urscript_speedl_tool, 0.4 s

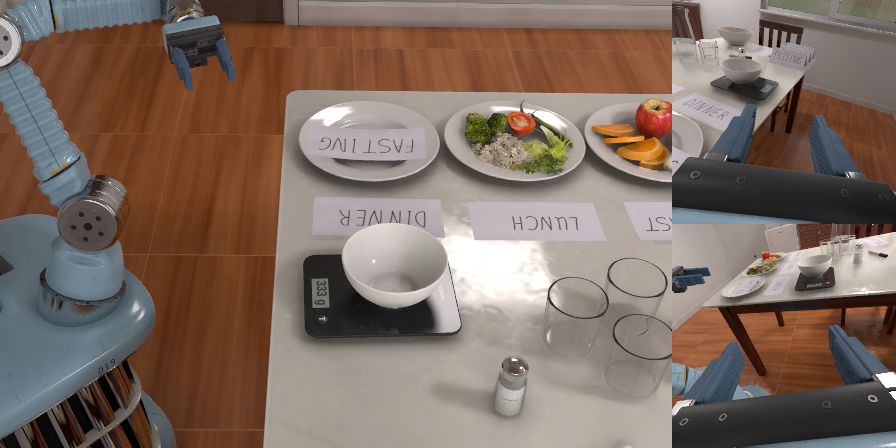R -509 747 904, 92 25 30, 30 4 -95, 94. L -193 746 1279, 35 16 -92, -94 4 -35, 60. Camera 922, 1 64 77, 100 -2 0

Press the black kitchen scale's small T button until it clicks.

speedl(in_tool([0.000, 0.000, 0.000, 0.00, 0.00, 0.00]), a=5) # right
rq_move(0) # right
speedl(in_tool([0.010, 0.006, 0.207, 0.18, -0.53, -0.08]), a=5) # left
rq_move(255) # left
